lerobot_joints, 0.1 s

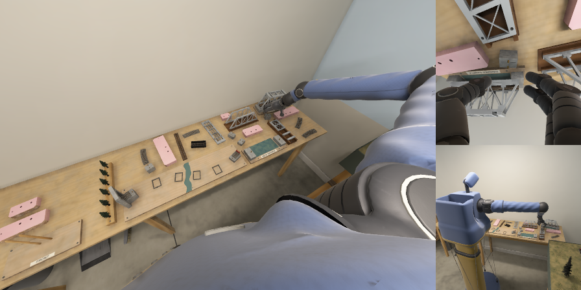R joints 91 74 -121 88 -26 -16 25, 825 -748 103, 58 -14 -80, 25 97 1, 66, tips 0 -45 177, 15 43 178, -15 43 178. Torso joints 912. Base. Head -21 52. Camera 125 -38 834, 57 -21 -79, -36 -93 0
{"j1.pos": 91.0, "j2.pos": 74.2, "j3.pos": -121.4, "j4.pos": 88.4, "j5.pos": -26.2, "j6.pos": -15.9, "j7.pos": 24.8, "grip.pos": 43, "thumb_x.pos": 0.0, "thumb_y.pos": -45.0, "thumb_z.pos": 176.7, "index_x.pos": 15.2, "index_y.pos": 43.2, "index_z.pos": 178.3, "middle_x.pos": -15.2, "middle_y.pos": 43.2, "middle_z.pos": 178.3, "t1.pos": 912.3, "forward.pos": 0.0, "left.pos": 0.0, "turn_left.pos": 0.0, "pan.pos": -21.0, "tilt.pos": 52.2}

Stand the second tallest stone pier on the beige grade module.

{"j1.pos": 88.5, "j2.pos": 72.5, "j3.pos": -121.5, "j4.pos": 86.0, "j5.pos": -24.0, "j6.pos": -15.1, "j7.pos": 24.9, "grip.pos": 43, "thumb_x.pos": 0.0, "thumb_y.pos": -45.4, "thumb_z.pos": 176.8, "index_x.pos": 15.2, "index_y.pos": 44.0, "index_z.pos": 178.3, "middle_x.pos": -15.2, "middle_y.pos": 44.0, "middle_z.pos": 178.3, "t1.pos": 912.1, "forward.pos": 0.1, "left.pos": 0.0, "turn_left.pos": 0.0, "pan.pos": -20.9, "tilt.pos": 52.2}
